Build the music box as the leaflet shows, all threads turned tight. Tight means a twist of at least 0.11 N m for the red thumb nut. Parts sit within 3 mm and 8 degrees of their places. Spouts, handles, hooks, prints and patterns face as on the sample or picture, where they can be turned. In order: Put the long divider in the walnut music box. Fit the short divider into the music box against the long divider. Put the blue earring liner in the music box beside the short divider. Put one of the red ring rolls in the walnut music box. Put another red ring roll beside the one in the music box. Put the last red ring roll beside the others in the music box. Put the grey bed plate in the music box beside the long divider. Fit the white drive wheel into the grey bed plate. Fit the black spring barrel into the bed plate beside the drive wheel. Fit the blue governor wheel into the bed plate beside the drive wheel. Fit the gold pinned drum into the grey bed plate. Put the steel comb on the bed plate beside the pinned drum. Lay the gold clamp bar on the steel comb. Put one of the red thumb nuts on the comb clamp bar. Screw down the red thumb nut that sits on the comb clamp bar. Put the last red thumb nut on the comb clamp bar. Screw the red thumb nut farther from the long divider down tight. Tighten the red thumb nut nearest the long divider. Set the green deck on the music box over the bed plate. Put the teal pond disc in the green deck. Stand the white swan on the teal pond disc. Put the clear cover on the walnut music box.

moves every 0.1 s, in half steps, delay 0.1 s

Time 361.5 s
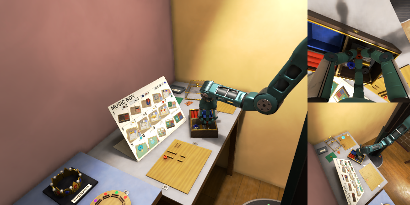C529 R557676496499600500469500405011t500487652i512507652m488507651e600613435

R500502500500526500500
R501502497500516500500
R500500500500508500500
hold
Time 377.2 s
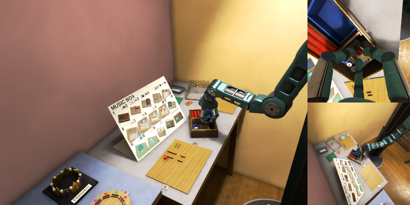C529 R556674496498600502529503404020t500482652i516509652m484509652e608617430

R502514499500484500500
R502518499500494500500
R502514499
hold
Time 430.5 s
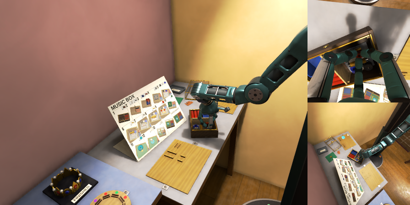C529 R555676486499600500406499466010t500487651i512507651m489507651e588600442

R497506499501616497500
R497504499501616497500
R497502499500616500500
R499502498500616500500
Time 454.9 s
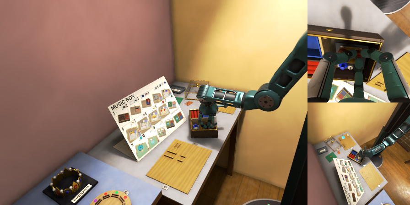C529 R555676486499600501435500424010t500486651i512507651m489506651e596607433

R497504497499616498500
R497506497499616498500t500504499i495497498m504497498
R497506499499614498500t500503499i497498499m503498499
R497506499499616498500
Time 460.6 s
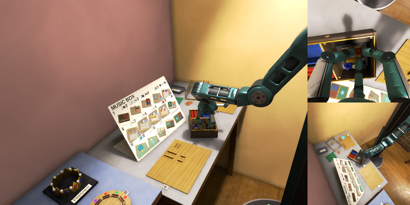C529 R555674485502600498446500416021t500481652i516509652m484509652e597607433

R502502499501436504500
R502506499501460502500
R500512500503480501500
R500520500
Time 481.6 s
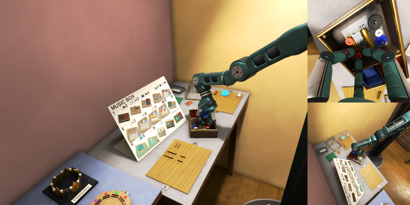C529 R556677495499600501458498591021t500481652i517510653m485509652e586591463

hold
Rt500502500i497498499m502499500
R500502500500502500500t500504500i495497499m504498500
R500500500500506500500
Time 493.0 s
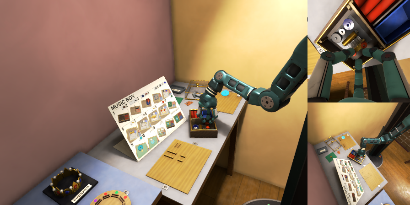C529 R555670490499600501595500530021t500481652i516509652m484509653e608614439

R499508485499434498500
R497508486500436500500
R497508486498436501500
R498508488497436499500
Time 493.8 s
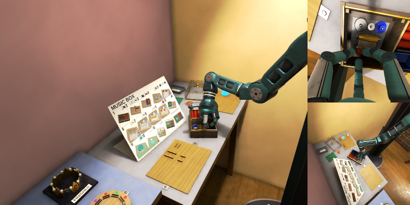C529 R555674485500600500542500591021t500481652i516509652m484509653e600608448

R502514499
R502510499
R502508499
Rm498501500
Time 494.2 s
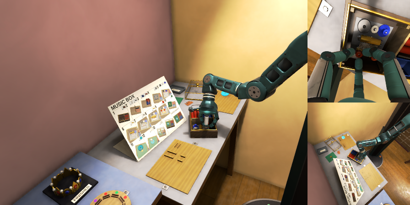C529 R555676485500600500537500593020t500481652i516509652m486508652e599608449

Rm497502501
R502506499m496502501
Rt500503500i498499500m499500501
Rt500505500i496498500m502499501
Rt500505500m498501501
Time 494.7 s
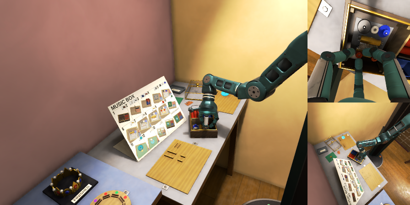C529 R554676485500600500537500593018t500482653i515509652m487508651e599607449

Rt500505500i496498500
Rt500501499i499500499m500500501
Rt500505497i493496496m506496497
R502504499
Rt500505498m507496497
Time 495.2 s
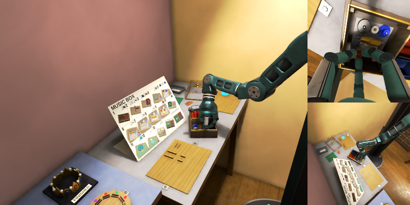C529 R555676485500600500537500593011t500487652i513507652m488507651e599608449

R500504500500502500500
R500504500500506500500
R499506498500512500500
R499508498500520500500
R499508498500528500500
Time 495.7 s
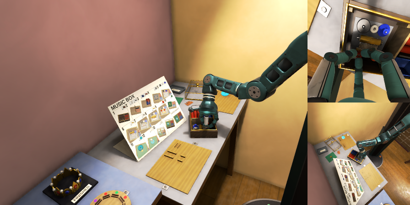C529 R555676485500600500542500591011t500487652i512507651m488507651e600608448

R501510497500544500500
R501510497500560500500
R499510498500568500500
R500510500501570502500
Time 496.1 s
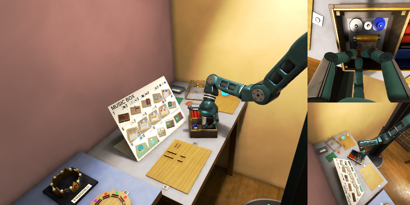C529 R555677485501600500569499572010t500487652i512507651m489506651e604612443

R500508500501570502500
R501508497498570501500i495497499
R501508497498570501500
R499508498500568500500
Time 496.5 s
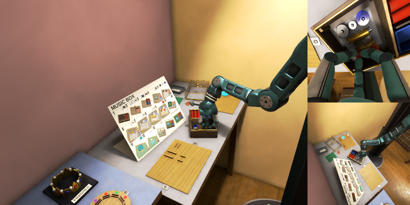C529 R555677485500600499595500532011t500486652i512507652m489507651e609615436

R499508498500556500500t500508497i494497497m507496497
R499508498500540500500t500508496i492495496m508495496
R500506500500526500500t500508496i490494494m509494495
R502506499500516500500t500509496i488493494m510494495
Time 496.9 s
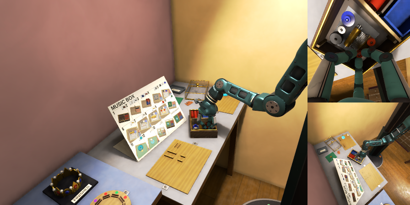C529 R554677485500600500600500498011t500487652i513508652m489506651e611617432

Rt500509496i487492493m511493494
R502506499500504500500t500510495i486492492m512493493
Rt500511494i485491491m513492492
hold
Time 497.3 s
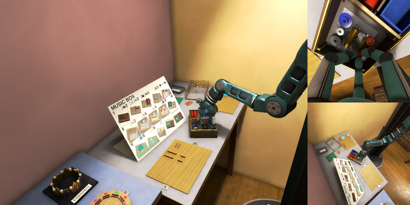C529 R554677485500600500600500494010t500488652i513508652m489506651e611617431

Rt500509496i487493493m511494494
R503504501t500503499i496497498m504498498
R503498501t500499500i501500500m499500500
R503486501500500500500t500499500i501501500m499501500
R502474499500496500500t500498500i502501500m498501500
R500464500500492500500t500498500i502501500m497501500
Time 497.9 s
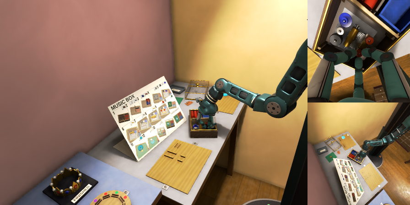C529 R555674485500600500600500495013t500486652i514508652m488507651e611617431

R499462498500490500500t500496500m497502501
R500468500500490500500m497502501
R500476500500490500500
Rt500499500
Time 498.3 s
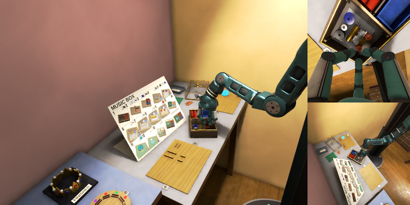C529 R555667485500600500600500503019t500482652i516509652m485509652e611617432

R500496500m499501500
hold
hold
R496492489500498500500
R490482474500496500500
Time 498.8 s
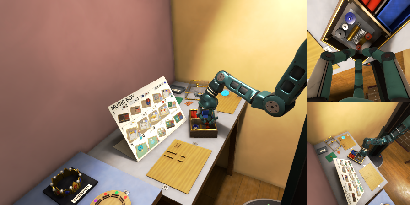C529 R555667485500600500600500504020t500481652i516509652m484509652e611617432

R483466453500490500500
R476456436498486501500
R470452419498482501500
R466456408500480500500
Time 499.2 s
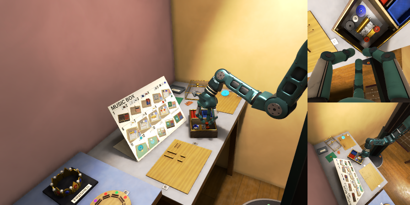C529 R551659474500600500599500512021t500481652i516509652m484509652e611618428

R463466401500478500500
R462478399497478499500
R463490396497478499500
R462496397498478501500
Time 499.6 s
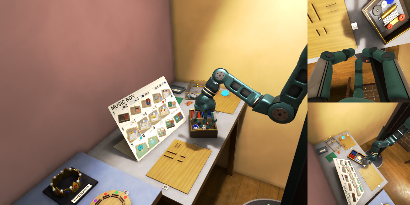C529 R543653453501600500596499527021t500481652i516509652m484509652e610618422

R461498395498478501500
R461498395498478501500
R461500395500476500500
R462500397498476501500
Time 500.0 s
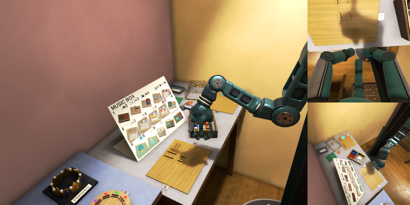C529 R535652431501600500590499543021t500481652i516509652m484509652e608618417

R465500406498480501500
R469500418498484501500
R478500440498488501500
R486498463499492503500
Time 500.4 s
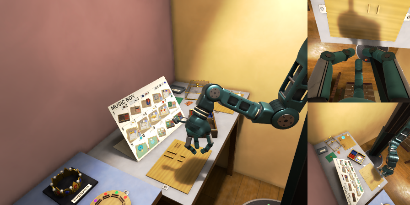C529 R528653412501600500584499555021t500481652i516509652m484509652e603617414

R494500483
hold
hold
hold
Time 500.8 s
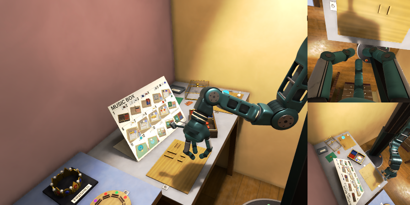C529 R527652409500600500582500557021t500481652i516509652m484509652e603617414

hold
B499500499
B493500493
B483500483
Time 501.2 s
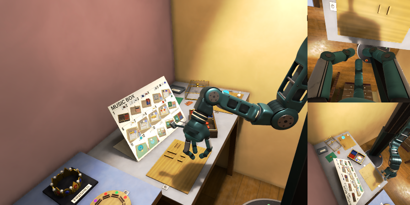C529 R527653410500600500583500556021t500481652i516509652m484509652e604617415

B471501474
B459501469
B449501462
B442501453
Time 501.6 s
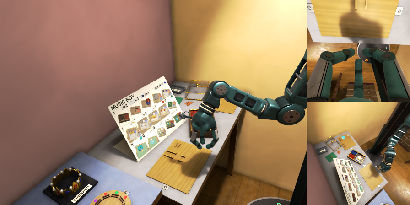C529 R542653428500600500589500545021t500481652i516509652m484509652e619617422

R504498500 B437502444
B434502438
B433502436
B435502437
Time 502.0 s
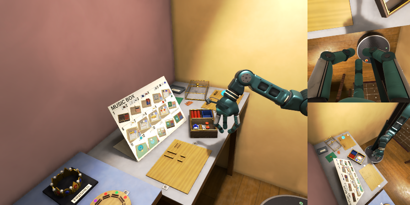C529 R574653450500600500596500528021t500481652i516509652m484509652e648617431

B440502439
B446501444
B455501453
B465500463
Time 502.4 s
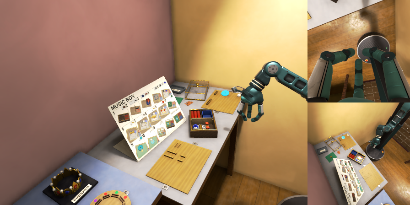C529 R604652465499600500599501513021t500481652i516509652m484509652e673617434

R493502499 B476500474
B488499486
R493502499 B501499491
B512499486
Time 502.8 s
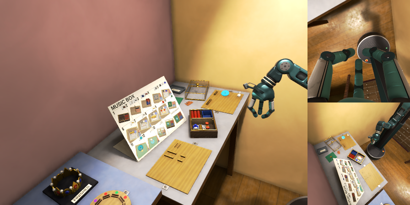C529 R612652468499600500600501508021t500481652i516509652m484509652e680617434

B523499475
R495504503 B532498463
B542497454
R499502504 B550497446
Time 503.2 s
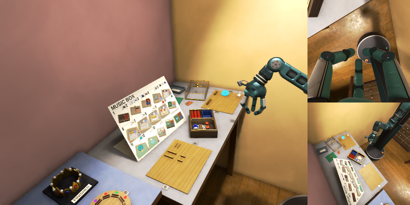C529 R605652482499600500600501498021t500481652i516509652m484509652e670617442

B557496442
R498502503 B562496435
B567495430
B569495428
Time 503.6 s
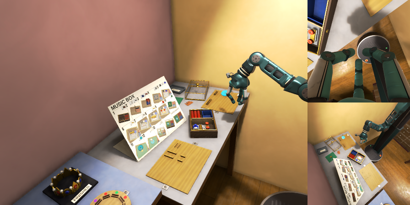C529 R596652512500600500598500479021t500481652i516509652m484509652e652617460

B570494426
B570495427
B568495431
B564495435
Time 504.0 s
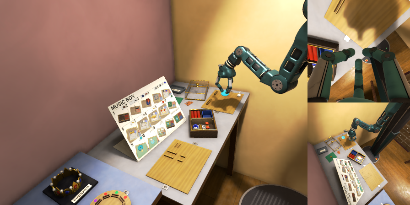C529 R592652547500600500591500459021t500481652i516509652m484509652e635617484

B558496439
B551496448
B543497456
B534498465
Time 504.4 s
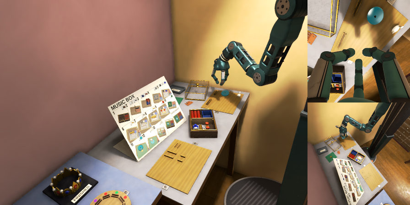C529 R595653574500600500583500444021t500481652i516509652m484509652e627617504

B524498477
B514499488
R500496494500498500500
hold
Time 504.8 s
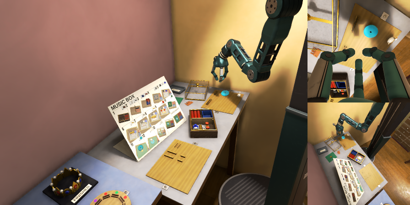C529 R595653582500600500580500441021t500481652i516509652m484509652e624617511

hold
R500500498
hold
hold
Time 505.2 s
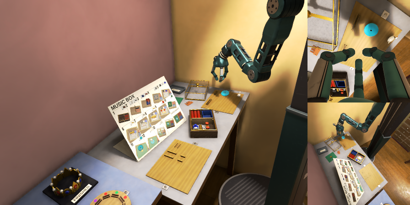C529 R595652581500600500581500441021t500481652i516509652m484509652e625617511

hold
hold
hold
B500500500 E505500
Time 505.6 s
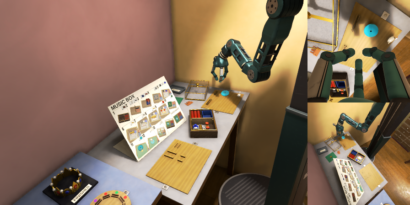C529 R595652581500600500581500441021t500481652i516509652m484509652e625617511

E524500
E554500
E588500
E618500
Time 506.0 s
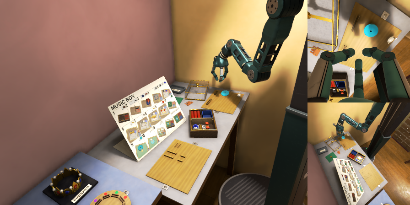C529 R595652582500600500580500441021t500481652i516509652m484509652e625617511

E637500
E643500
E635500
E613500
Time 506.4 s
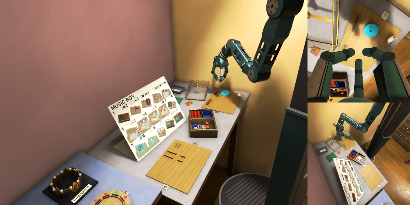C529 R595652581500600500581500441021t500481652i516509652m484509652e625617511

E580500
hold
hold
hold
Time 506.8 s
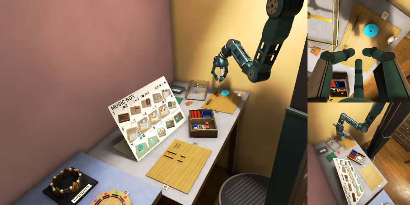C529 R595652581500600500581500441021t500481652i516509652m484509652e625617511

hold
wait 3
R487492499500498500500t500494500i505503500m495503500
R471480500500494500500t500493500i506503500m494503500
R448466500500488500500
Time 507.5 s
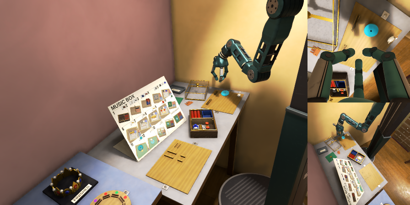C529 R594651581500600500581500441025t500479652i518510652m482510652e624617512

R426456500500484500500
R408452497500482500500
R396456498500480500500
R389468498500478500500
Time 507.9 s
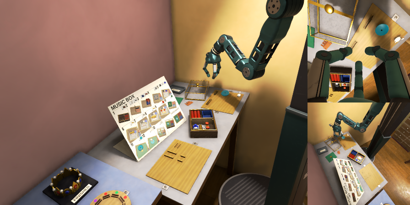C529 R578642581500600500587500451034t500475652i522512652m478513652e615613520

R386478497500476500500
R386488497500476500500
R385496498499476503500
R385500498499476503500
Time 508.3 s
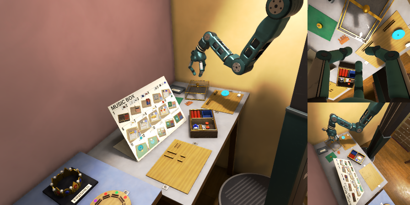C529 R554638581501600500594499467034t500475652i522513652m478513652e603607526

R385500498501476502500
R385500498501476502500
R387500499501478502500
R396498498501480502500
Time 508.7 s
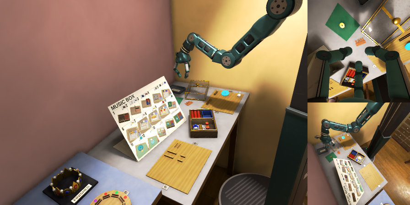C529 R529639580501600500599499484034t500475652i522513652m478513652e588596532

R409498499501482502500
R436500501501486502500
R462500500501492502500
R484500501
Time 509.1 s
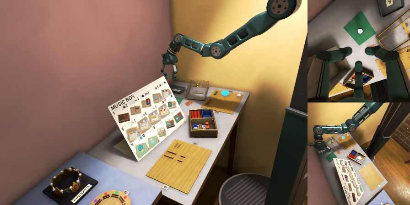C529 R513639580501600500600499496034t500475652i522513652m478513652e578585535

hold
hold
hold
R500500500
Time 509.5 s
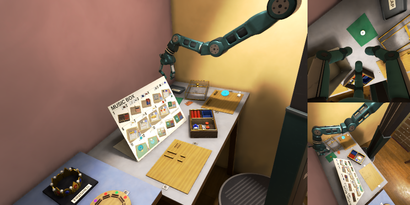C529 R511638580500600500600500496034t500475652i522513652m478513652e578585535

hold
R500504500
R500512500e500512500
R500526500e501528502
R500538500e500540500
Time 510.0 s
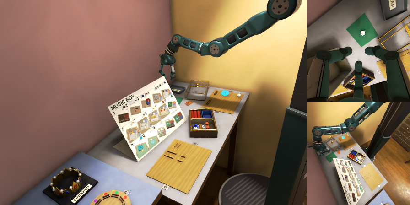C529 R511640580500600500600500496034t500475652i522513652m478513652e578588535

R500550500e500544500
R500552500e500544500
R500550500e501542502
R500540500e501540502
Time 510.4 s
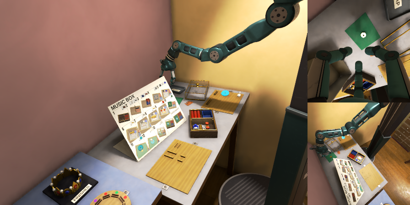C529 R511651580500600500600500496034t500475652i522513652m478513652e578597535

R500538500e501540502
R500540500e501542502
R500542500e501544502
R500542500e501544502
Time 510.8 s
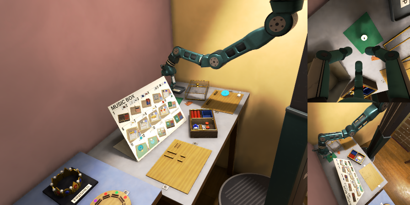C529 R511659580500600500600500496034t500475652i522513652m478513652e578606535

R500542500e501544502
R500544500e501544502
R500544500e501544502
R500540500e501544502
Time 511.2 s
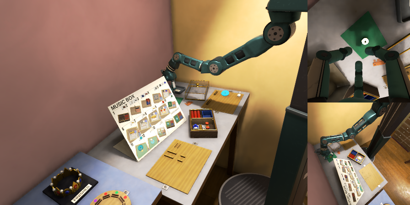C529 R511669580500600500600500496034t500475652i522513652m478513652e578615535

R500528500e501542502
R500514500
hold
hold
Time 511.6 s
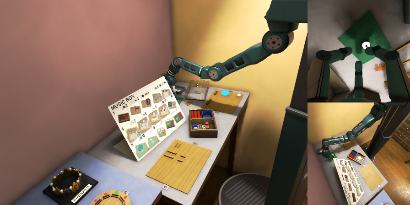C529 R511674580500600500600500496034t500475652i522513652m478513652e578620535

R502502499
hold
hold
R503500505
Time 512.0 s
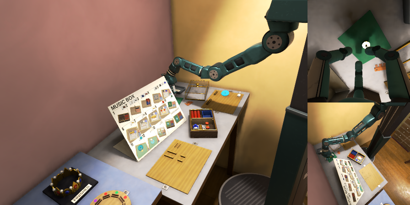C529 R511674580500600500600500496034t500475652i522513652m478513652e578620535

R508500509
R511500514498502501500
R512502516498504501500
R512500516500504500500
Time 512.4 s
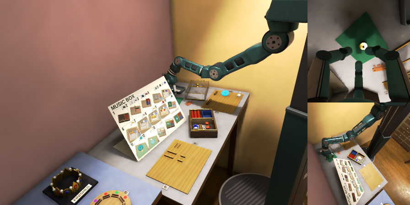C529 R513674582500600500600500495034t500475652i522513652m478513652e579620537

R511500514
R508500509500502500500
hold
hold
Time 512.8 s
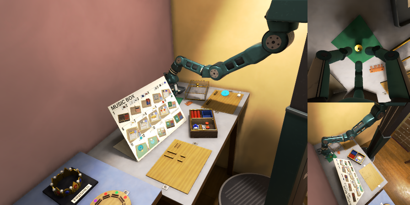C529 R515674584500600500600500493034t500475652i522513652m478513652e580620537

R500512500
R500526500
R500538500
R500542500
